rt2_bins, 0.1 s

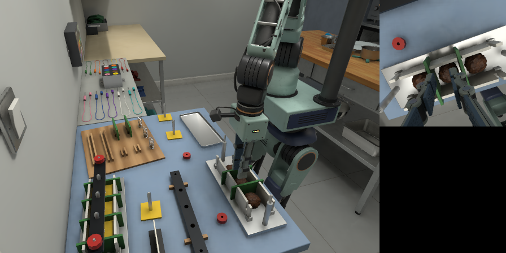R 315 277 106, 1 0 -100, -7 -100 0, 26. Base. Camera 615 760 586, -25 -81 -53, -96 30 1

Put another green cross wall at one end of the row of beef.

0 138 112 128 128 128 116 207 128 128 128
